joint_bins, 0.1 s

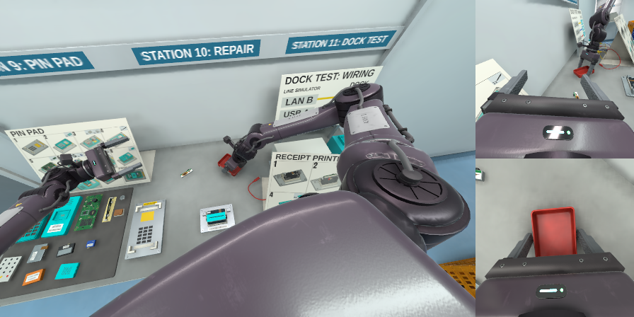R joints 74 57 -113 102 -31 -23 -78, 496 -223 18, 39 15 -91, 36 -93 0, 92. L joints 66 41 -97 57 12 67 -124, 622 123 212, 9 -99 -7, -96 -7 -28, 110. Torso joints 790. Base. Camera 118 -37 689, 48 -29 -83, -51 -86 0

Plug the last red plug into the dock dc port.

128 128 128 127 128 128 128 212 128 128 128 128 128 128 128 255 128 128 128 128
